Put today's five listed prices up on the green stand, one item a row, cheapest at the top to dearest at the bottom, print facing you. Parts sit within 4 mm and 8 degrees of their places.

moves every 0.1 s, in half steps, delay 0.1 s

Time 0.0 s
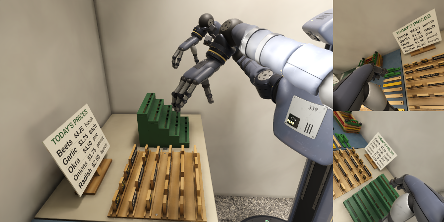C525 R520557505500600500405500469096t515488623i521606624m504606625r487607622l472604602e600554546 L516563394500600500595500532096t515512623i521394624m504394625r487393622l472396602e575533331

hold
R500496500 L500496500
R500486500e500486500 L500486500e500486500
R500472500e501472501 L500472500e500472500
R501460499e500460500 L501460499e500460500
R501450499e496456498 L501450499e501456501
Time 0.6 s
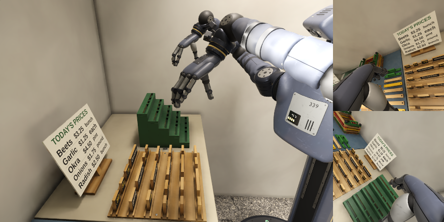C525 R520553506500600500405500469096t515488623i521606624m504606625r487607622l472604602e600551546 L516559395500600500595500532096t515512623i521394624m504394625r487393622l472396602e575530332

R501450499e496456498 L501450499e501456501
R500456500e497460500 L500458500e500458500
R500456500e499458501 L500458500e500458500
R500458500e500456500 L500456500e500458500
R500460500e500458500 L500458500e500458500
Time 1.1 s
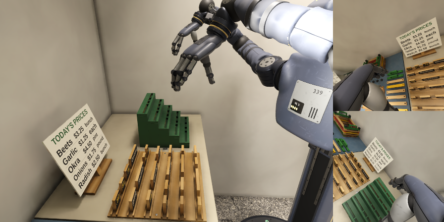C525 R520540505500600500405500469096t515488623i521606624m504606625r487607622l472604602e599540546 L516546394500600500595500532096t515512623i521394624m504394625r487393622l472396602e575519332

R501456499e500458500 L501458499e500458500
R501458499e500458500 L501458499e500458500
R500460500e501458501 L500460500e500458500
R500458500e500458500 L500458500e500458500
R500458500e500458500 L500460500e500460500
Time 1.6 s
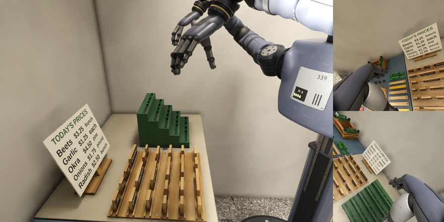C525 R520529505500600500405500469096t515488623i521606624m504606625r487607622l472604602e599528546 L516535394500600500595500532096t515512623i521394624m504394625r487393622l472396602e575507332

R500464500e503462500 L500464500e499462499
R500476500e507466502 L501476499e499468496
R501488499 L501488499
L500498500
R500500500
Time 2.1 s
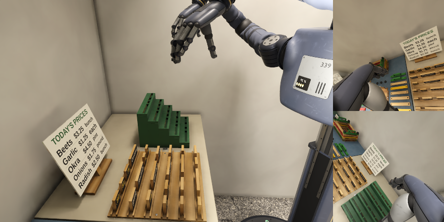C525 R520522505500600500405500469096t515488623i521606624m504606625r487607622l472604602e600519546 L516528394500600500595500532096t515512623i521394624m504394625r487393622l472396602e575498331

hold
hold
hold
B492500500
B477500500
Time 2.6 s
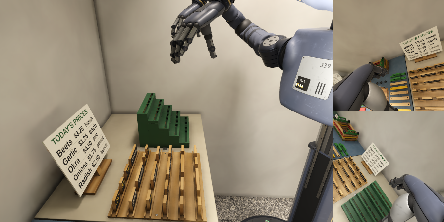C525 R520523505500600500405500469096t515488623i521606624m504606625r487607622l472604602e600519546 L516528395500600500595500532096t515512623i521394624m504394625r487393622l472396602e575499332

B461500500
B452500500
B449500500
B453500500
B464500500
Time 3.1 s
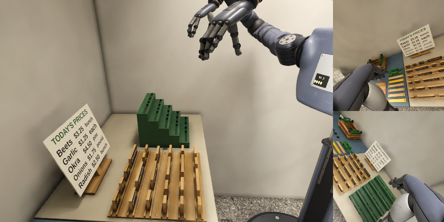C525 R543522513499600500405499469096t515488623i521606624m504606625r487607622l472604602e619519552 L539528402500600500595500532096t515512623i521394624m504394625r487393622l472396602e594499338

B481500501
B497500505
B507500516
B512500532
R497500494 L499500493 B516501547
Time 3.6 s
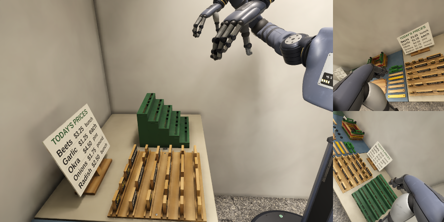C525 R544523511500600500406500466096t515488623i521606624m504606625r487607622l472604602e625519554 L543528400500600500594500534096t515512623i521394624m504394625r487393622l472396602e604499339

R502496493 B520501559
B522501566
B524502570
R497502497 B524502571
R500500497 L501500499 B523501566
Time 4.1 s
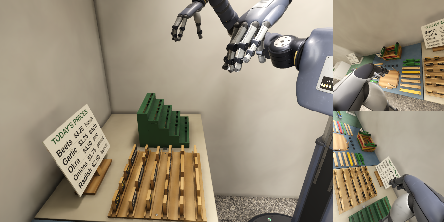C525 R517522474500600500417500445096t515488623i521606624m504606625r487607622l472604602e588519537 L543528366500600500583500556096t515512623i521394624m504394625r487393622l472396602e615499323

B520501557
B517501548
R506498506 B512501535
L501498504 B506500518
R501500507 L498498507
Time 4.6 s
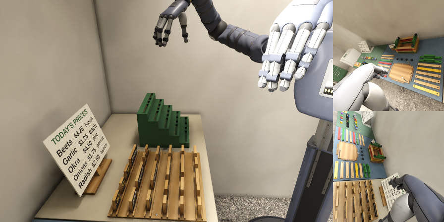C525 R503522441500600500428500431096t515488623i521606624m504606625r487607622l472604602e558519514 L548528339500600500572500570096t515512623i521394624m504394625r487393622l472396602e628499310

R503498511
hold
hold
R500500494
hold
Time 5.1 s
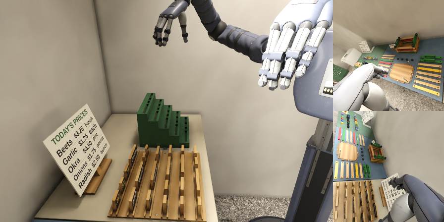C525 R504522443500600500428500430096t515488623i521606624m504606625r487607622l472604602e558519514 L548528341500600500572500570096t515512623i521394624m504394625r487393622l472396602e628499309

L500500500
hold
hold
hold
hold
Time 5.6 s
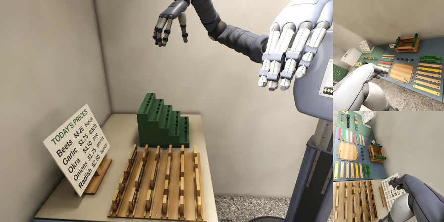C525 R504522443500600500428500430096t515488623i521606624m504606625r487607622l472604602e557519513 L548528341500600500572500570096t515512623i521394624m504394625r487393622l472396602e628499309

Ri501500500r500492501l500499501
Ri502500500m501500500r500462496l502480507
Rm502500500r502437471l505448499
Ri502500500m502500500r502445450l507437472
Rr502471450l505456452
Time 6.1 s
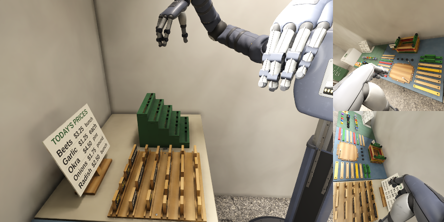C525 R504522442500600500428500430096t515488623i523605624m505606625r488555608l474568608e557519513 L548528340500600500572500570096t515512623i521394624m504394625r487393622l472396602e628499309

Rr501494474l502485459
Rl500500480
Rr501500498
R500500500l501500498
R494502497r500500498
R486504494499502501500r500500498e486510494
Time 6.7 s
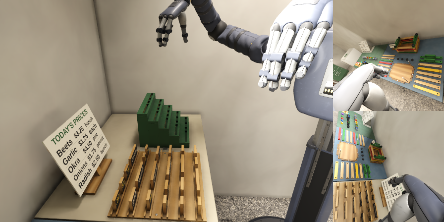C525 R503522442500600500428500430096t515488623i524605624m506606625r490540569l479539560e557519513 L548528340500600500572500570096t515512623i521394624m504394625r487393622l472396602e628499309

R473508490498504504500e476518490
R462514484498506504500e469522485
R452518479498506504500e464522479
R444522476497508506500e455534474
R437530469497512506500e448542466
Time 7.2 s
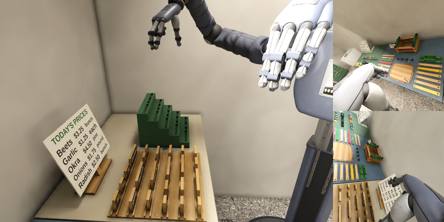C525 R495525439497600499426497433096t515488623i524605624m506606625r490540567l479539560e551524510 L548528340500600500572500570096t515512623i521394624m504394625r487393622l472396602e628499309

R432536463496514507500e446548461
R426542460496514507500e447554454
R423548454494516506500e447562448
R423560452493518504500e452568441
R425568447493522504500e455578433
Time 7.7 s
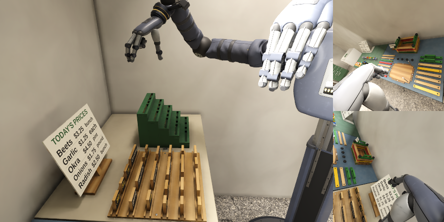C525 R476535429492600495418490443096t515488623i524605624m506606625r490540567l479539560e536538498 L548528340500600500572500570096t515512623i521394624m504394625r487393622l472396602e628499309

R429576446493524504500e462582428
R433586445493524501500e472584427
R442596445494524500500e481588422
R452602444496526498500e491590418
R463610444497528497500e500588417
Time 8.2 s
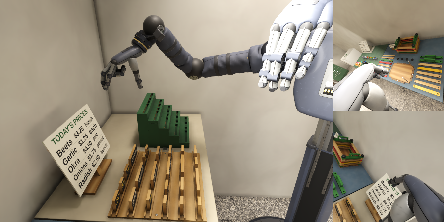C525 R457557415490599490408487463096t515488623i524605624m506606625r490540567l479539560e526560479 L548528340500600500572500570096t515512623i521394624m504394625r487393622l472396602e628499309

R476614446499526496500e510586418
R487614449500526494500e519582418
R497612450503524494500e527578421
R507610455503522494500e533570427
R515604458503520494500e538564433
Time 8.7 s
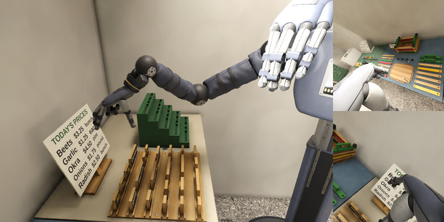C525 R451588401493599491401492486096t515488623i524605624m506606625r490540567l479539560e529582457 L548528340500600500572500570096t515512623i521394624m504394625r487393622l472396602e628499309

R522596462506520494500e538554439
R526586467509516495500e538546444
R528574471506514494500e536538451
R526562475504512496500e533532460
R525550479506508497500e529526467
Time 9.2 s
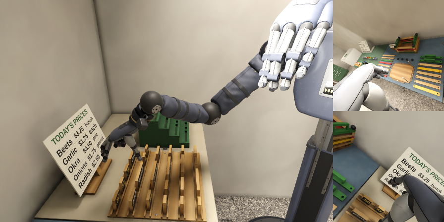C525 R457612391498600497400498502096t515488623i524605624m506606625r490540567l479539560e539596441 L548528340500600500572500570096t515512623i521394624m504394625r487393622l472396602e628499309

R522538485506506497500e523518475
R516526490503504497500e516510485
R509514495e509506492
hold
hold
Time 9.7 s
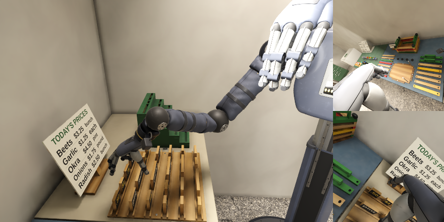C525 R461622387500600500400500507096t515488623i524605624m506606625r490540567l479539560e545600435 L548528340500600500572500570096t515512623i521394624m504394625r487393622l472396602e628499309

hold
hold
R500516500t500502501i500497501m500498500
R500536500t500510501i500487501m500490500
R501548501t500511501i500485501m500488500
R501548501t500514501i500488500m500488500
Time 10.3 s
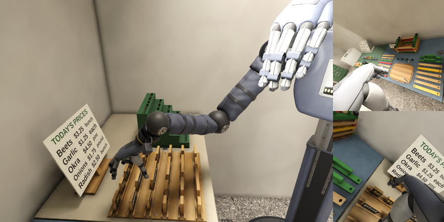C525 R462627387500600500400500507090t515494624i524597626m506601625r490540567l479539560e546601435 L548528340500600500572500570096t515512623i521394624m504394625r487393622l472396602e628499309

R500548500t500512500i500490500m500488500
R500548500t500512500i500489500m500488500
R500546500t500512500i500489500m500488500
R500540500t500512500i500489500m500488500
R501524499t500511500i500488500m500488500
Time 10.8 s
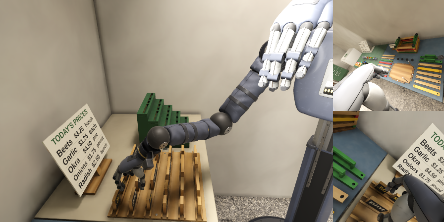C525 R461640388500600500400500507054t515512625i524579626m506582625r490540567l479539560e549604435 L548528340500600500572500570096t515512623i521394624m504394625r487393622l472396602e628499309

Rt500509500i500487500m500488500
R500500500t500509500i500494500m500489500
Rt500508500i500495500m500495500
Rt500504500m500496500
Rt500500499m500499500
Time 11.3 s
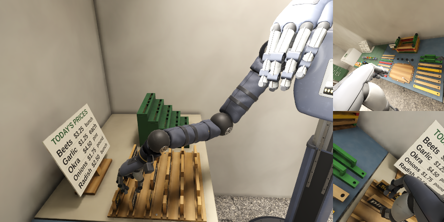C525 R462642388500600500400500507026t515526625i524567626m506567625r490540567l479539560e550604435 L548528340500600500572500570096t515512623i521394624m504394625r487393622l472396602e628499309

R500502500t500505499i499497499m500496499r500501498l500500499
R501522499t500502500i500500499m500499500r500500499l500501500
R501542499t500503501i500495500m500496500l500501500
R500542500t500503500m500496500l500500501
R500528500t500504500m500495500
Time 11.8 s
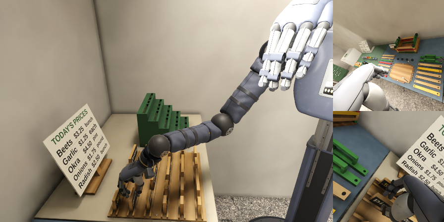C525 R462648387500600500400500507020t515529625i524563625m506563625r490540566l479540559e550605435 L548528340500600500572500570096t515512623i521394624m504394625r487393622l472396602e628499309

R500514500t500505500i500494500m500495500
Rt500504500i500494500m500495500
Rt500504500i500494500m500495500
Rt499500500i500499500m500495500
Rt500506498i499497498m500499499l500500499
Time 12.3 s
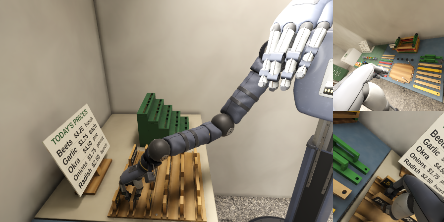C525 R461650387500600500400500507010t515532625i524557626m506557626r490540566l479539560e551605435 L548528340500600500572500570096t515512623i521394624m504394625r487393622l472396602e628499309

Rt501512497i499495498m500497498r500501498l500500498
R501496501t502517494i498492497m500496496r500500497l501500497
R501470501m500494497
R501438501t501515495i498490497m500493497r500500497l501501497
R508412509r500500497
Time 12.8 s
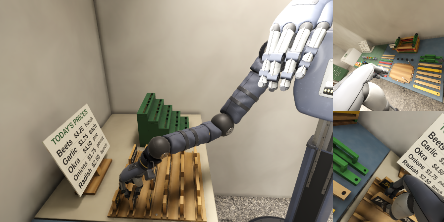C525 R462646387500600500400500507007t515535624i524557626m506557625r490540563l479539557e551605435 L548528340500600500572500570096t515512623i521394624m504394625r487393622l472396602e628499309

R519404523l500500498
R541424546r500500497l500500498
R559450568e525522567
R569468581r500500497l500501498e538524580
R572474586
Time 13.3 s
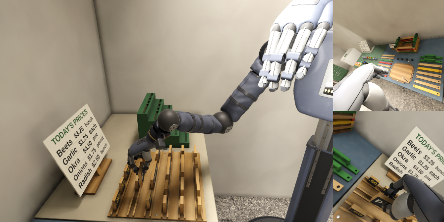C525 R471627399499600500400499507007t515534624i524556626m507557625r491540559l479540554e553607444 L548528340500600500572500570096t515512623i521394624m504394625r487393622l472396602e628499309

R572476586t502515495m499492496r499501498l500501498
R572478586
R569482589
R564484593i498492497r500501499l500501499
R559488599
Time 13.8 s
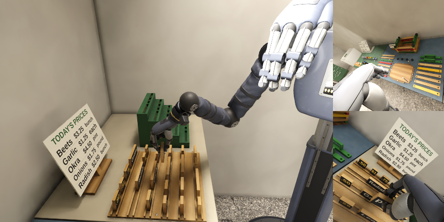C525 R490621422499600500400499507007t515534624i524556626m507557625r490541557l478541552e567612465 L548528340500600500572500570096t515512623i521394624m504394625r487393622l472396602e628499309

R553492602
R549498603t503515496r500502499
R544500604
R539504604
R534508605
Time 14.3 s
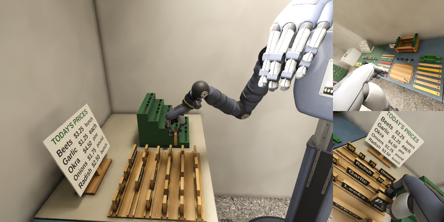C525 R504619449500600500400500507007t515534625i524556626m507557625r490543556l478542551e587610483 L548528340500600500572500570096t515512623i521394624m504394625r487393622l472396602e628499309

R529512608
R526512608501502501500
R524514609503502506500e577472531
R524516609504500510500
R526516608507500513500
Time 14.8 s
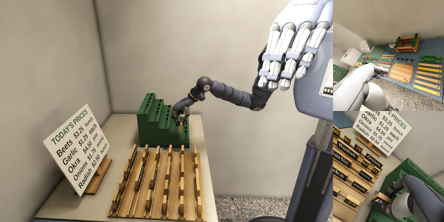C525 R511623479497600501400497508007t515534625i524556626m507557625r490543556l478542551e608604493 L548528340500600500572500570096t515512623i521394624m504394625r487393622l472396602e628499309

R526516608507502516500
R526516608505502517500
R526516608507502519500
R524516607507502519500
R524516607507500519500
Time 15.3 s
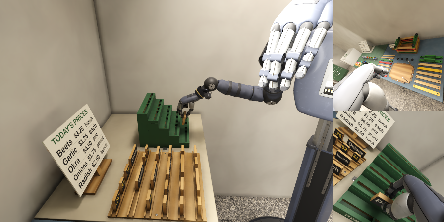C525 R518627508482598506402482508007t515534625i524556626m507557625r490543556l478542551e627597495 L548528340500600500572500570096t515512623i521394624m504394625r487393622l472396602e628499309

R526516608507500519500
R526516608505502517500e522470515
R524516609505502514500e509474519
R522520604504502510500e497482520
R518526582503500506500e486498511
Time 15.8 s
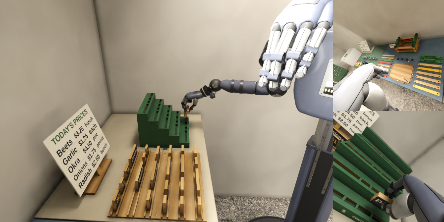C525 R524631538468594511406467507007t515534625i524556626m507557625r490543556l478542551e634588499 L548528340500600500572500570096t515512623i521394624m504394625r487393622l472396602e628499309

R511532555503500503500e482510501
R505522526501500501500e487510498
Re497504500
R501500499
hold
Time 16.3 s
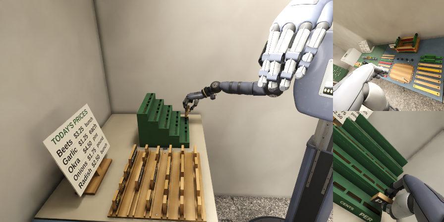C525 R526637548466593512407465507007t515534625i524556626m507557625r490543556l478542551e631589500 L548528340500600500572500570096t515512623i521394624m504394625r487393622l472396602e628499309

R500502500
R500520500496500498500
R497538500494500497500
R499536499
R500522497
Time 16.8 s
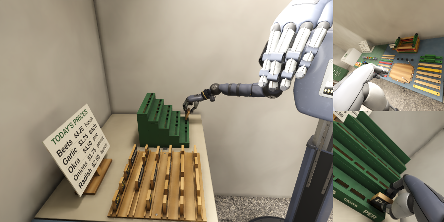C525 R526642548467594510406466508007t515534625i524556626m507557625r490543556l478542551e630591500 L548528340500600500572500570096t515512623i521394624m504394625r487393622l472396602e628499310

R506510494
R506504492499500499500
R502502493496500490500
R492502497496500482500t503516495m499494498
R486506503492498477500e471480530
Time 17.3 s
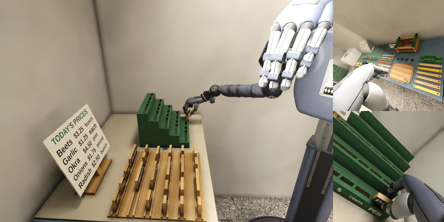C525 R527644546472596508405471509007t516534625i524556626m507556625r490543556l478542551e629591500 L548528340500600500572500570096t515512623i521394624m504394625r487393622l472396602e628499310

R486510508488498479500e458494523
R486512508488498479500e456494523
R487514507489498480500
R493512504492500486500
hold
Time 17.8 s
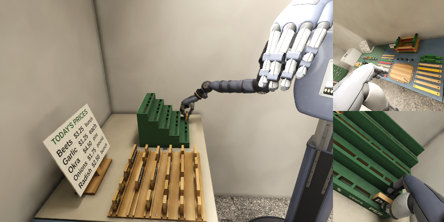C525 R524647548490599499401490509007t516534625i524556626m506557626r490543556l478542551e619587508 L548528340500600500572500570096t515512623i521394624m504394625r487393622l472396602e628499309

hold
hold
Rt501508497i499495498m500496498
Rt500499500i500499500m500499500
R503498500t500498500i500501500m500501500
R503492500t500497500i500503500m500503500
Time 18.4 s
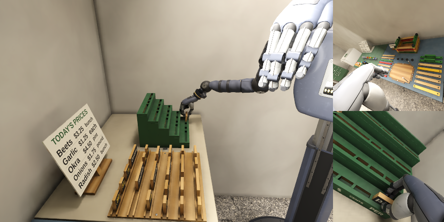C525 R524647548491600498401491509009t515533625i524557626m506558626r490543556l478542551e618587508 L548528340500600500572500570096t515512623i521394624m504394625r487393622l472396602e628499309

R501470499t500496500i500504500m500504500e506504494
R500444492t500495500i500509500m500506499r500499502l500499501e509506492
R494436462t500498500i499506499m500504499r500497503l501498505e515514483
R487444429i499503499r500498506l500499503e519516479
R485468406t500499500i500501499m500502500r500499504l501498506e520518478
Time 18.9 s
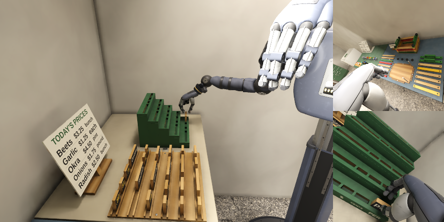C525 R523636543491600498401491510021t515529625i524565626m506564625r490541558l478540554e620588507 L548528341500600500572500570096t515512623i521394624m504394625r487393622l472396602e628499310

R483490395r500500503e518522475
R481502391r500500502e511528471
R481502391r500500502l500500502e504530469
R483502389499498499500r500500502e498532469
R483502389r500500502
